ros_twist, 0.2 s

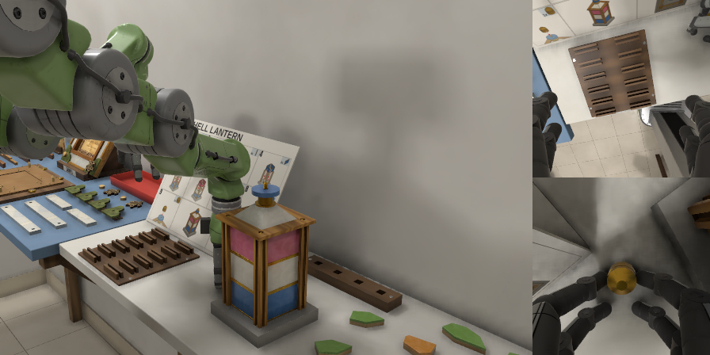R 482 205 16, 0 1 -100, -37 -93 0, 26, tips 18 -20 147, 18 22 147, -18 19 147, -18 -19 147. L 359 402 224, 0 0 -100, 0 -100 0, 126, tips 18 74 147, 18 -74 147, -18 -74 147, -18 74 147. Base. Camera 79 -736 561, 44 84 -30, 89 -46 1

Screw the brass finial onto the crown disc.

right_twist: {linear: {x: 0.000, y: 0.000, z: 0.000}, angular: {x: 0.00, y: 0.00, z: 0.00}}
right_gripper: {position: 0.007}
right_thumb: {thumb_x: 0.000, thumb_y: 0.099, thumb_z: -0.052}
right_index: {index_x: 0.000, index_y: -0.143, index_z: -0.077}
right_middle: {middle_x: 0.000, middle_y: -0.131, middle_z: -0.076}
right_ring: {ring_x: 0.000, ring_y: 0.131, ring_z: -0.076}
left_twist: {linear: {x: 0.000, y: 0.000, z: 0.000}, angular: {x: 0.00, y: 0.00, z: 0.00}}
left_gripper: {position: 0.126}
left_thumb: {thumb_x: 0.000, thumb_y: 0.000, thumb_z: 0.000}
left_index: {index_x: 0.000, index_y: 0.000, index_z: 0.000}
left_middle: {middle_x: 0.000, middle_y: 0.000, middle_z: 0.000}
left_ring: {ring_x: 0.000, ring_y: 0.000, ring_z: 0.000}
cmd_vel: {linear: {x: 0.000, y: 0.000}, angular: {z: 0.00}}
